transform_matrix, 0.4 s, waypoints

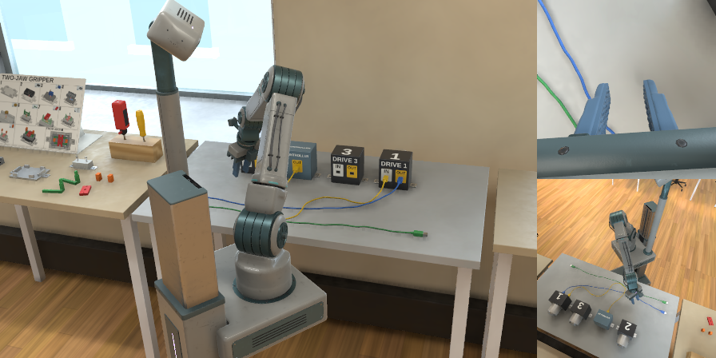R 295 518 943, -6 33 -94, 99 17 0, 33. Base. Camera -622 -1200 1917, 45 76 -46, 84 -54 -5
matrix: -0.156 0.986 -0.061 0.295 0.928 0.167 0.334 0.518 0.339 -0.005 -0.941 0.943; gripper: 0.033
base: 0.000 0.000 0.000

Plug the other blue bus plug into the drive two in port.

matrix: -0.475 0.861 -0.182 0.167 0.812 0.509 0.285 0.628 0.338 -0.012 -0.941 0.927
